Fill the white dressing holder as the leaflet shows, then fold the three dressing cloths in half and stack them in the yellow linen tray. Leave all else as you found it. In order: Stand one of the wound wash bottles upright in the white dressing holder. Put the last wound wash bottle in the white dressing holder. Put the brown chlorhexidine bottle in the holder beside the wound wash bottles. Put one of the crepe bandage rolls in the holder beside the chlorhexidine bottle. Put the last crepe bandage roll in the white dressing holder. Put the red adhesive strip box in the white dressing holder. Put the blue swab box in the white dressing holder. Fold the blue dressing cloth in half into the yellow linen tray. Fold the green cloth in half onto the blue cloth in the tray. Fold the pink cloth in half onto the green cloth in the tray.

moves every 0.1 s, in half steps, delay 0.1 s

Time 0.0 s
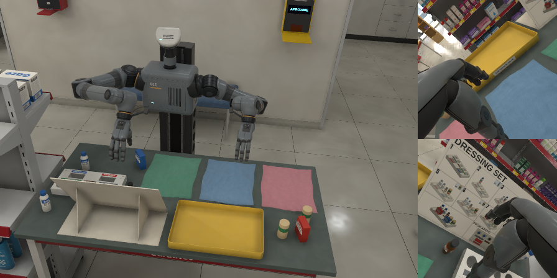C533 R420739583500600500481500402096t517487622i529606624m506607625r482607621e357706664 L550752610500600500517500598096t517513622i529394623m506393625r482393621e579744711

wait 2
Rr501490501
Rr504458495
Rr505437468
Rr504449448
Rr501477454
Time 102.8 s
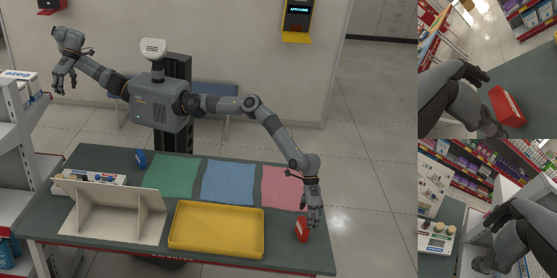C533 R352690629500600500454499411058t517510624i527584624m506584624r487540567e331689720 L611773527500600501484499599091t517507624i528400625m506399625r487460567e558698618

L492510494
L492516494497500500500
L494522495
L497522497
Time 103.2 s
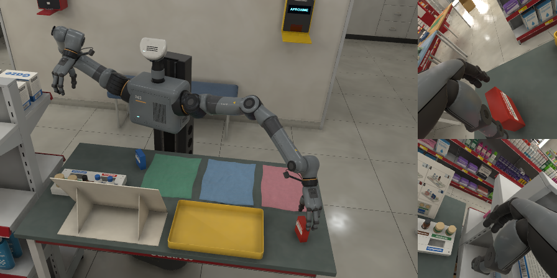C533 R351690629500600500454499411058t517510624i527584624m506584624r487540567e331689720 L610775526500600500484500599091t517507624i528400625m506399625r487460567e558698617

L500522500
L502522501
L500520500
L500514500
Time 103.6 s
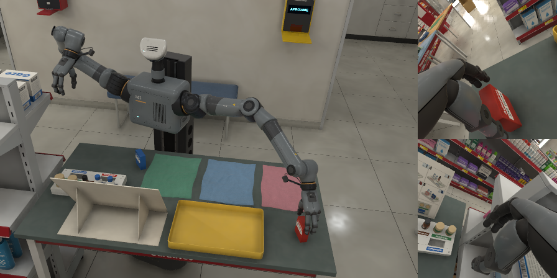C533 R352690629500600500454499411058t517510624i527584624m506584624r487540567e331689720 L610780526500600499484501599091t517507624i528400625m506399625r487460567e557701616

L500508500
hold
L500500500
hold
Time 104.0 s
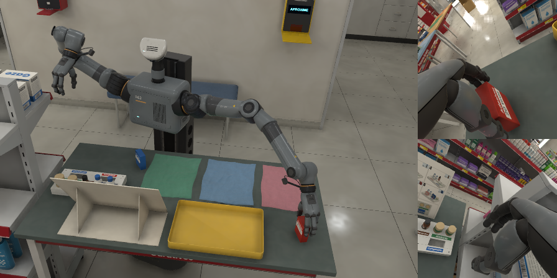C533 R351690629500600500454499411058t517510624i527584624m506584624r487540567e331689720 L610782525500600499484501599091t517507624i528400625m506399625r487460567e557702615

Li500501500m500501500
Lt500496500i500504500m500504500
Li500504500
Lt500496500i500504500m500504500
Lt499497500i500504500m500505500
Lt499496500i500504500
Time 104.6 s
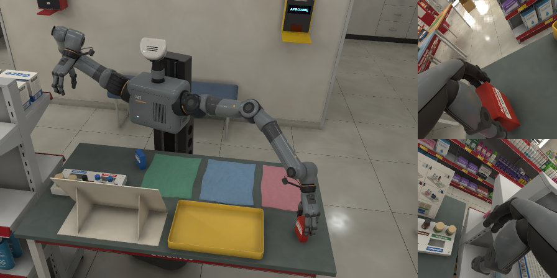C533 R352690629500600500454499411058t517510624i527584624m506584624r487540567e331689720 L610782525500600499484501599082t517503624i528405625m506403625r487460567e557702615

Li500504500m500505500
Lt500497500i500504500m500505500
Lt500497500i500504500m500505500
Li500504500m500505500
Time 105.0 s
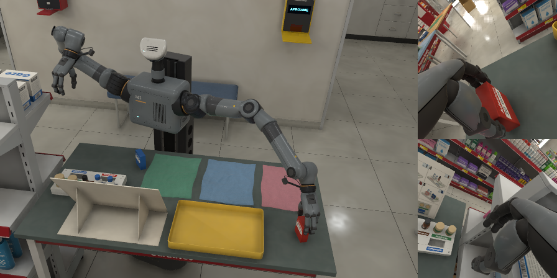C533 R352690629500600500454499411058t517510624i527584624m506584624r487540567e331689720 L610782525500600499484501599073t517499624i528410625m506409625r487460567e557702615

Lt500497500i500504500m500505500
Lt500502500i500504500m500500499
Li500499500m500499500
Lt500497500i500500499m500502500r500500499
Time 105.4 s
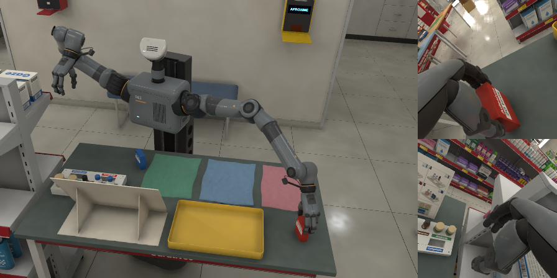C533 R352690629500600500454499411058t517510624i527584624m506584624r487540567e331689720 L610782525500600499484501599069t517499624i527414625m506413624r487460567e557702615

Lt500494500i500501500m500503500r500500497
hold
Lt500495500i500503500m500504499r500500497
Lr500500497
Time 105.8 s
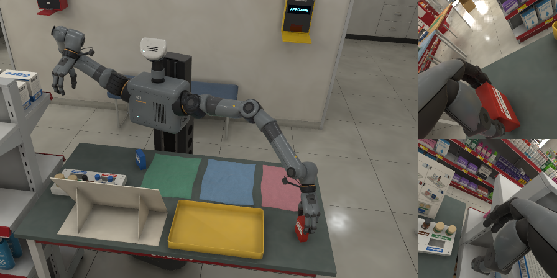C533 R352690629500600500454499411058t517510624i527584624m506584624r487540567e331689720 L610782525500600499484501599067t517497624i527413625m506413625r487460564e557702615

Lm500504500r500500497
Lm500503500r500499498
hold
hold
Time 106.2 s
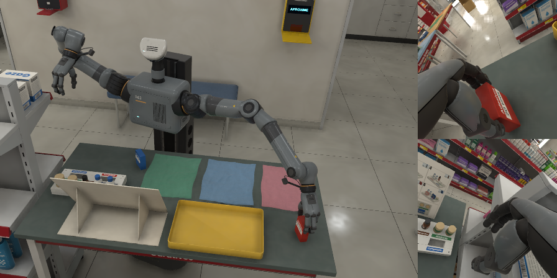C533 R352690629500600500454499411058t517510624i527584624m506584624r487540567e331689720 L610783525500600499484501599067t517497624i527414624m506414624r487459561e557702615

L497484503
L496468505
L494448508
L487434510
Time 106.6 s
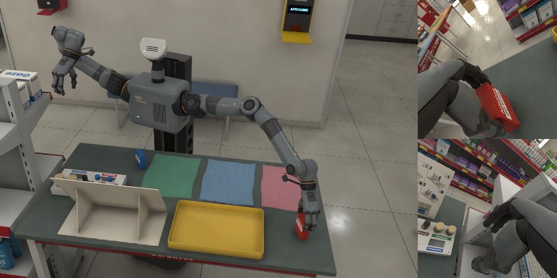C533 R352690629500600500454499411058t517510624i527584624m506584624r487540567e331689720 L609778526500600500484500599067t517497624i527414624m506414624r487459561e558699617

L469424513502504501500
L446426515502510501500
L420450515500516500500
L400476511500520500500
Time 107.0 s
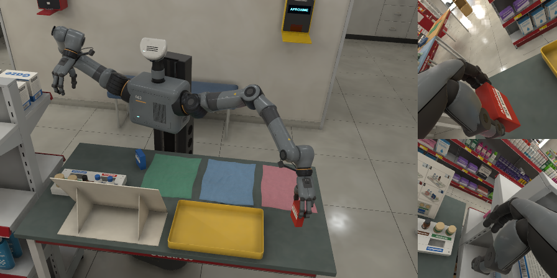C533 R352690629499600500454499411058t517510624i527584624m506584624r487540567e331689720 L601762529500600500489500599067t517497624i527414624m506414624r487459561e559690627

L393490511502520501500
L393494511500520503500
L392494509500522503500
L393492511502522501500
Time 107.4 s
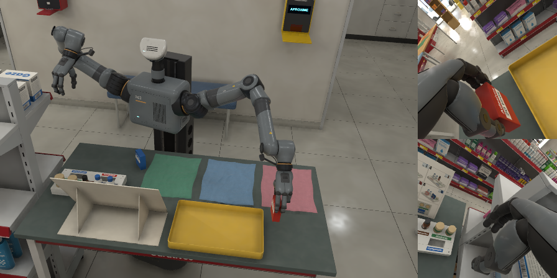C533 R352690629499600500454499411058t517510624i527584624m506584624r487540567e331689720 L578760532500600500504500600067t517497624i527414624m506414624r487459561e557682636

L395490512502522501500
L393492511502522501500
L392492509500520503500
L393492511500520503500
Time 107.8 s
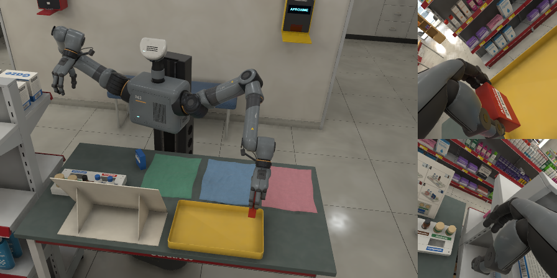C533 R351690629499600500454499411058t517510624i527584624m506584624r487540567e331689720 L554758534501600500521500598067t517497624i527414624m506414624r487459561e555677641

L393492511502522501500
L393492511500522500500
L393492514500522500500
L395492515502522501500
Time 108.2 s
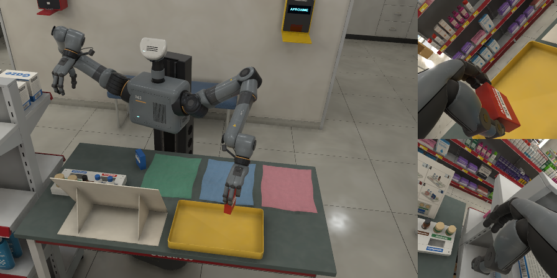C533 R351690629499600500454499411058t517510624i527584624m506584624r487540567e331689720 L531756537501600500536500593066t517497624i527414624m506414624r487459561e554675642

L395492518502522501500
L395494520502522501500
L396494523500522503500
L395494528500522503500
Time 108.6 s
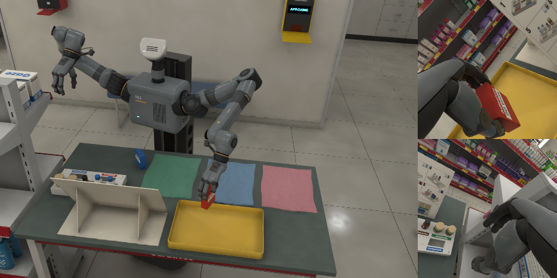C533 R351690629500600500454499411058t517510624i527584624m506584624r487540567e331689720 L508754541501600500551499586066t517497624i527414624m506414624r487459561e554676640

L397496532500524500500
L398498533500526500500
L400498537500528503500
L403498540502528501500
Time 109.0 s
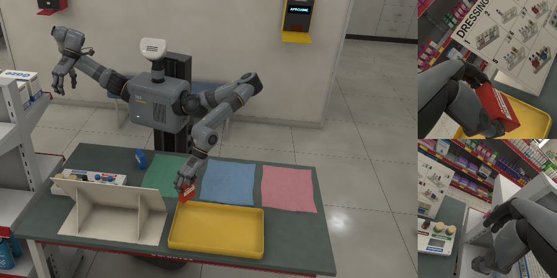C533 R351690629500600500454499411058t517510624i527584624m506584624r487540567e331689720 L483753549501600500568500573066t517497624i527414624m506414624r487459561e555680633

L403498542502528501500
L402500547502528501500
L405500549500528503500
L407500551499528502500
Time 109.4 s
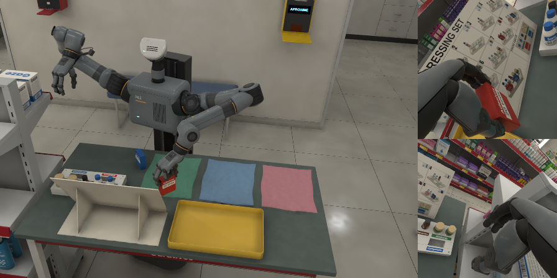C533 R351690629500600500454499411058t517510624i527584624m506584624r487540567e331689720 L464753558501600500580499560066t517497624i527414624m506414624r487459561e556686625

L407500551500528500500
L407500551502528501500e476592416
L406500552502528501500
L410500550500528503500
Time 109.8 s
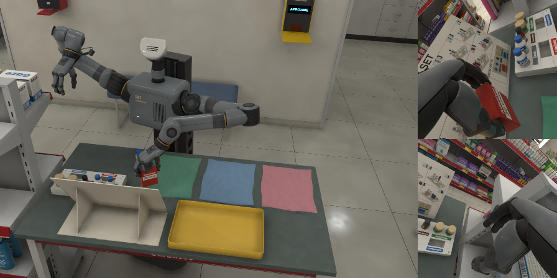C533 R352690629499600500454499411058t517510624i527584624m506584624r487540567e331689720 L444753569501600500591499541066t517497624i527414624m506414624r487459561e553702608

L407500551500528503500
L406504552500528500500
L407506551500528500500
L407508551500528503500
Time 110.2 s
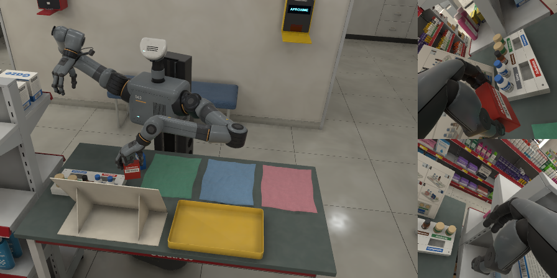C533 R351690629499600500454499411058t517510624i527584624m506584624r487540567e331689720 L423753580501600500598499521066t517497624i527414624m506414624r487459561e539719591

L407512551500526503500
L408516549499526502500e405526461
L408520549500526500500e402518469
L412526547502524501500
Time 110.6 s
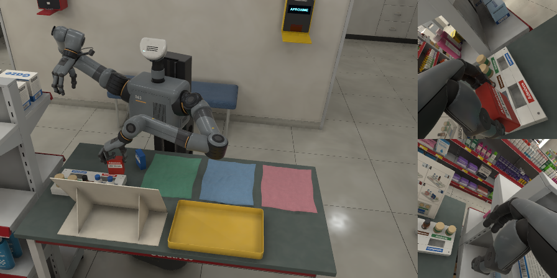C533 R352690629499600500454499411058t517510624i527584624m506584624r487540567e331689720 L403756591501600500600499501066t517497624i527414624m506414624r487459561e518727580

L437538533500518503500
L465550518500510503500
L486548507
L500538503
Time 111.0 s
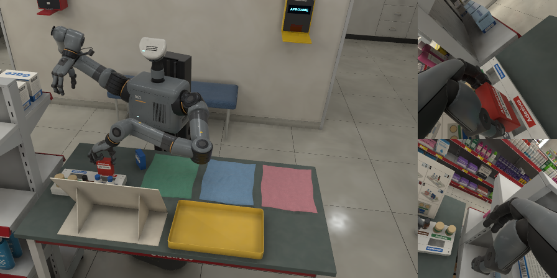C533 R351690629500600500454499411058t517510624i527584624m506584624r487540567e331689720 L391765597501600500599499489066t517497624i527414624m506414624r487459561e503732578

L503520500
hold
hold
L500500500
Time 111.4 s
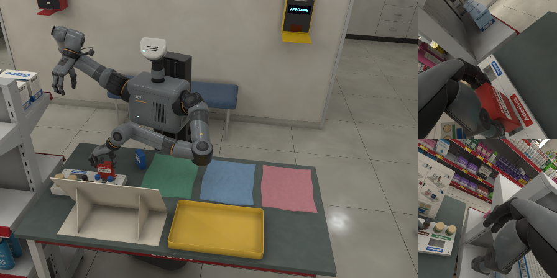C533 R351690629500600500454499411058t517510624i527584624m506584624r487540567e331689720 L391769597500600500599500489066t517497624i527414624m506414624r487459561e504735579

hold
L500502500
L500504500498500499500
L500508500
L501510498496502499500
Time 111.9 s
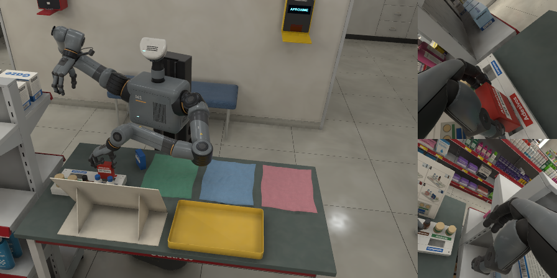C533 R351690629500600500454499411058t517510624i527584624m506584624r487540567e331689720 L391770597500600499599500489066t517497624i527414624m506414624r487459561e503735579

L501512498
L500510500
L500510500
L500510500
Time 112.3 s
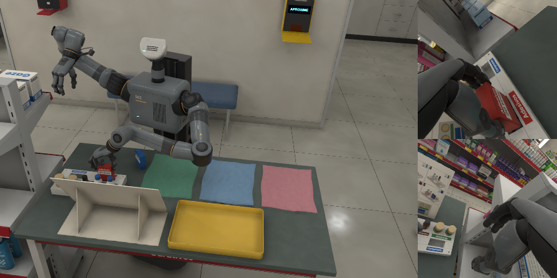C533 R351690629500600500454499411058t517510624i527584624m506584624r487540567e331689720 L391772597501600498599499489066t517497624i527414624m506414624r487459561e503736579

L500512500
L502512501
L502510501
L500510500
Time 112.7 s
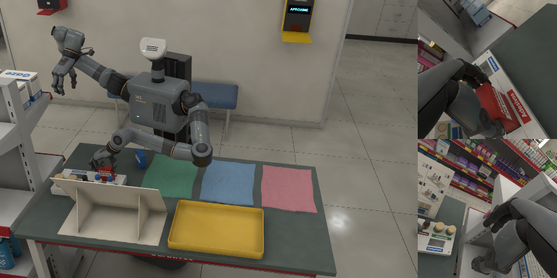C533 R351690629500600500454499411058t517510624i527584624m506584624r487540567e331689720 L391775597501600498599499488066t517497624i527414624m506414624r487459561e504737579

L500510500
L500510500
L500512500
L500512500
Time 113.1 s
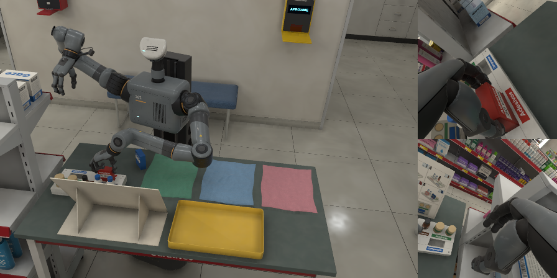C533 R351690629500600500454499411058t517510624i527584624m506584624r487540567e331689720 L391777597501600498599499488066t517497624i527414624m506414624r487459561e504738580

L500510500
L502510501
L502510501
L500510500
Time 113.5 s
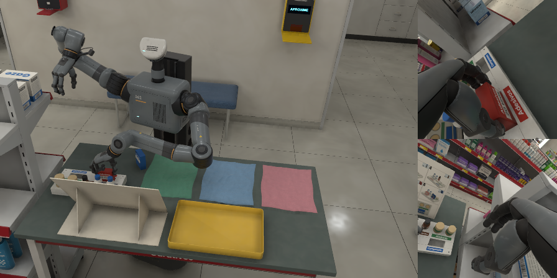C533 R351690629500600500454499411058t517510624i527584624m506584624r487540567e331689720 L391780597501600498599499488066t517497624i527414624m506414624r487459561e504739580

L500510500
L500500500
hold
hold
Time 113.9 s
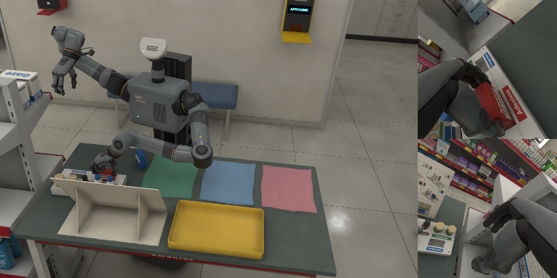C533 R351690629500600500454499411058t517510624i527584624m506584624r487540567e331689720 L391780597501600498599499488067t516497624i527415624m506414624r487459561e504740580

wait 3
Lm500502500r500500499
Lt500498500i500501500m500501500
L500498500t500501500i500499500m500499500r500500501
Lm500499500r500500501
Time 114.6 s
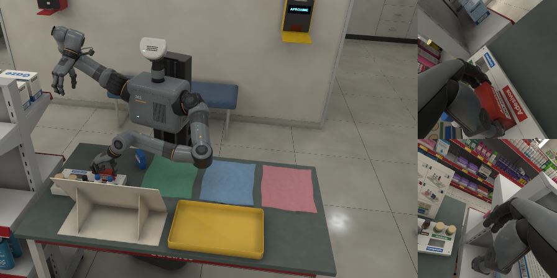C533 R351690629500600500454499411058t517510624i527584624m506584624r487540567e331689720 L391780597501600498599499489067t516497623i527414624m506414625r487459560e504740580

Lt500502500i500498500m500498500
Lt500502500i500497500m500497500
Lt500504500i501495500m500495500
Lt500509500i501489500m500489500r500501503
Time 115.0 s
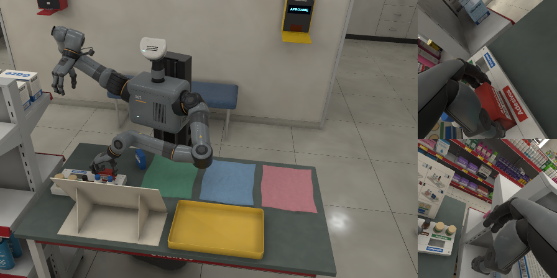C533 R351690629500600500454499411058t517510624i527584624m506584624r487540567e331689720 L391780597501600498599499489071t516500623i527412624m506412624r487459561e504740580

Li501491501m500489500r500501504
Lt501503500i501492500r500501504
Lr500500503
hold
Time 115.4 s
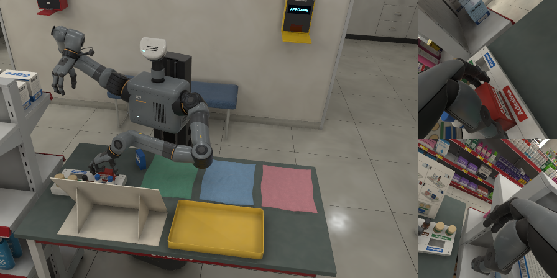C533 R351690629500600500454499411058t517510624i527584624m506584624r487540567e331689720 L391780597501600498599499489091t516508623i528401625m506400625r487460565e504740580

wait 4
L500498500
L500490500
L502476501
L500460503
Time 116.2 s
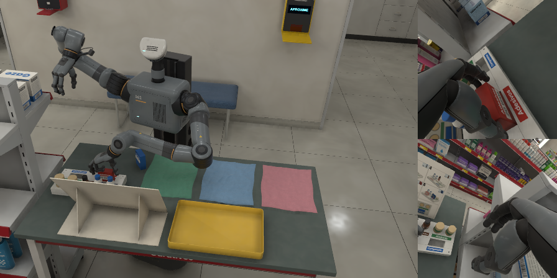C533 R351690629500600500454499411058t517510624i527584624m506584624r487540567e331689720 L391779597501600498599499489091t517507624i529399625m506400625r487460566e504739580

L499446502
L499440502
L502440501
L502450501
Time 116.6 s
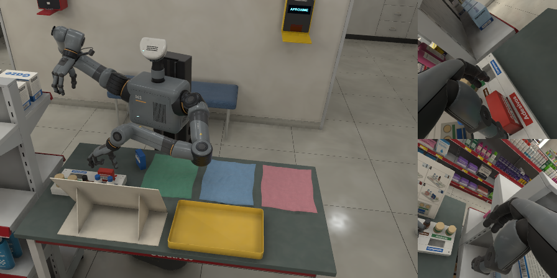C533 R351690629500600500454499411058t517510624i527584624m506584624r487540567e331689720 L391768598501600498599499489091t517507624i529399625m506400625r487460566e503734578

L502464501
L500478500
hold
hold
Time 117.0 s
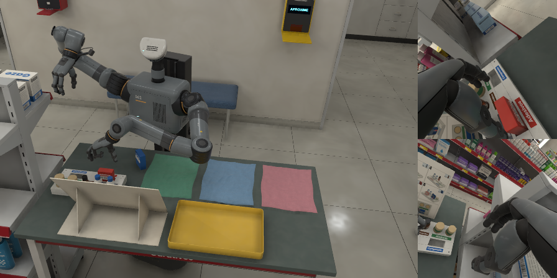C533 R351690629500600500454499411058t517510624i527584624m506584624r487540567e331689720 L391760598501600498599499489091t517507624i529399625m506400625r487460566e502731577

hold
B497500500
B486500500
B471500500
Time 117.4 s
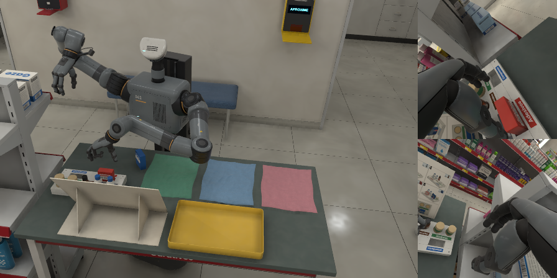C533 R352690629500600500454500411058t517510624i527584624m506584624r487540567e331689720 L391760598501600498599499489091t517507624i529399625m506400625r487460566e502730578

L502496510497500500500 B458500500
B454500499
B458500499
B470500500
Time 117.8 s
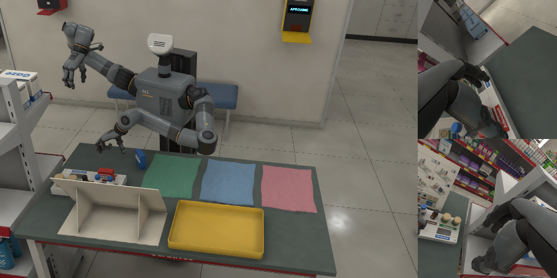C533 R359690648499600499454499411058t517510624i527584624m506584624r487540567e337689735 L398760616501600497599499488091t517507624i529399625m506400625r487460566e508730592

L498504490
hold
hold
hold
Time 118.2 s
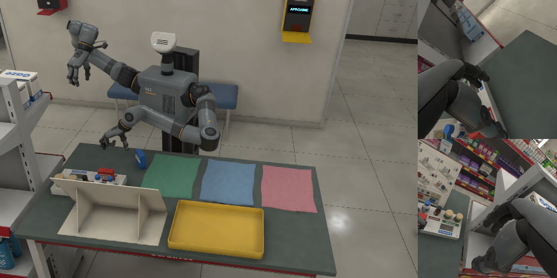C533 R360690651500600500454499411058t517510624i527584624m506584624r487540567e340689742 L400760620501600497599499489091t517507624i529399625m506400625r487460566e511730600

hold
hold
hold
hold
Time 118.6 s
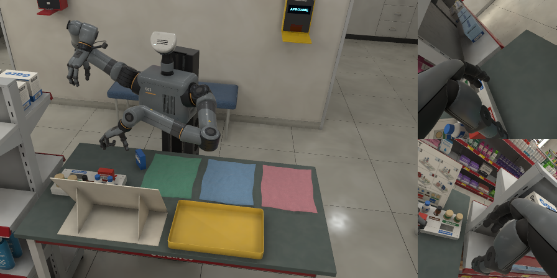C533 R361690652500600499454499411058t517510624i527584624m506584624r487540567e340689742 L400760620501600497599499489091t517507624i529399625m506400625r487460566e511730599

hold
hold
L506500505500504500500
L509500508500510500500
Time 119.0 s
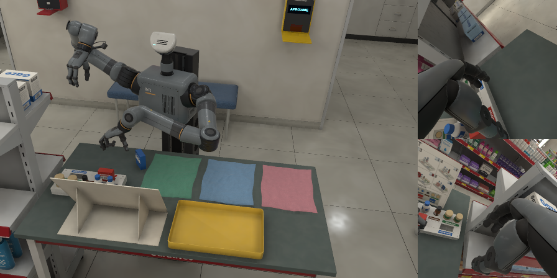C533 R360690651500600500454499411058t517510624i527584624m506584624r487540567e340689742 L400760620501600497599499488091t517507624i529399625m506400625r487460566e511730599

L514502509500514500500
L518502510502518501500
L524502515502524501500
L528504520500528500500
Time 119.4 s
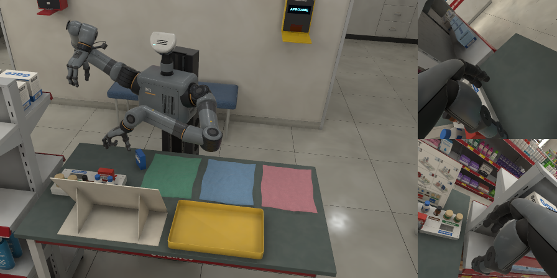C533 R360690651500600500454499411058t517510624i527584624m506584624r487540567e340689742 L403760622500600497597499476091t517507624i529399625m506400625r487460566e513730600

L529504521501530498500
L529502518503532500500
L528504520502532501500
L529504521500530500500
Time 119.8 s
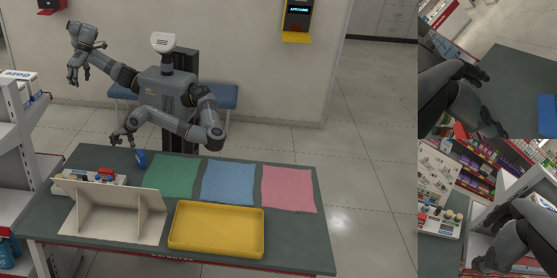C533 R360690651500600500454499411058t517510624i527584624m506584624r487540567e340689742 L410761627500600498589500454091t517507624i529399625m506400625r487460566e517730600

L530504520501530498500
L530504520501530498500
L529504518503530500500
L529504518503530500500
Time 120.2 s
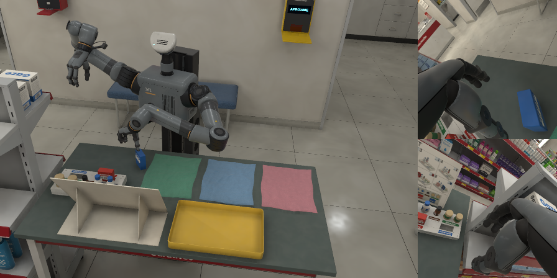C533 R360690651500600500454499411058t517510624i527584624m506584624r487540567e340689742 L416762631500600499576499435091t517507624i529399625m506400625r487460566e520731601

L526504519500530500500
L526504519500530500500
L524508517501528498500
L521512515501526498500
